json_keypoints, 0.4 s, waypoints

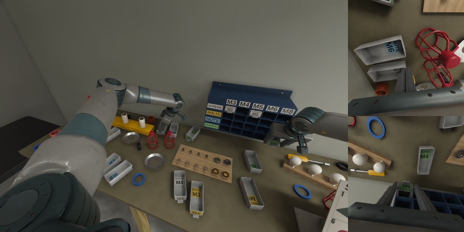R 817 -22 134, 47 15 -87, -31 95 0, 60. L 615 563 35, -17 38 -91, -90 -43 -1, 2. Base. Head 38 34. Camera 127 58 628, 65 52 -56, 62 -78 0
{"right": {"points": [760.7, -39.9, 238.1, 829.8, -59.7, 134.0, 805.1, 16.3, 133.9]}, "left": {"points": [636.0, 517.2, 143.5, 605.2, 558.4, 34.5, 625.1, 567.8, 34.7]}, "base": [0.0, 0.0, 0.000], "head": [0.672, 0.592]}

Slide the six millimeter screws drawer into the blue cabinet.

{"right": {"points": [734.5, -32.9, 238.5, 803.2, -53.4, 134.3, 779.2, 22.9, 134.1]}, "left": {"points": [619.6, 487.1, 240.2, 592.8, 530.3, 131.1, 611.4, 537.7, 131.3]}, "base": [0.1, 0.1, 0.000]}
